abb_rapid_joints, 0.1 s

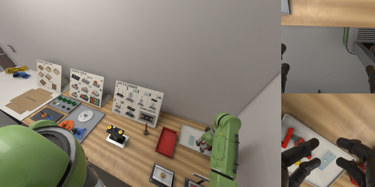R joints 2 -10 68 55 118 150 -9, 505 -212 121, -2 1 -100, -58 81 1, 26, tips 19 -21 147, 18 21 146, -18 21 147, -18 -21 147. L joints 74 -62 93 87 75 -165 91, 153 445 170, 0 0 -100, 0 -100 0, 126, tips 18 74 147, 18 -74 147, -18 -74 147, -18 74 147. Torso joints 776. Base. Camera 109 34 781, 69 30 -66, 40 -92 0
T_ROB_R: MoveAbsJ [2.2,-9.9,67.9,54.7,118.5,150.0,-9.4], vmax, fine, tool0;
T_ROB_R: g_MoveTo 26.1;
T_ROB_R: Set_thumb [18.5,-21.1,146.6];
T_ROB_R: Set_index [18.4,21.1,146.4];
T_ROB_R: Set_middle [-18.4,20.9,146.6];
T_ROB_R: Set_ring [-18.4,-20.7,146.6];
T_ROB_L: MoveAbsJ [73.8,-61.6,93.2,86.8,75.3,-165.0,91.4], vmax, fine, tool0;
T_ROB_L: g_MoveTo 126.1;
T_ROB_L: Set_thumb [18.4,74.0,146.6];
T_ROB_L: Set_index [18.4,-74.1,146.5];
T_ROB_L: Set_middle [-18.4,-74.1,146.5];
T_ROB_L: Set_ring [-18.4,74.1,146.5];
Set_torso [776.2];
Set_base [0.0,0.0,0.0];

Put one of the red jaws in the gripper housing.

T_ROB_R: MoveAbsJ [6.6,4.5,56.5,50.7,121.4,146.3,0.7], vmax, fine, tool0;
T_ROB_R: g_MoveTo 26.3;
T_ROB_R: Set_thumb [18.5,-20.6,146.9];
T_ROB_R: Set_index [18.4,21.4,146.4];
T_ROB_R: Set_middle [-18.4,21.2,146.7];
T_ROB_R: Set_ring [-18.4,-21.2,147.2];
T_ROB_L: MoveAbsJ [73.8,-61.6,93.1,86.8,75.3,-165.0,91.4], vmax, fine, tool0;
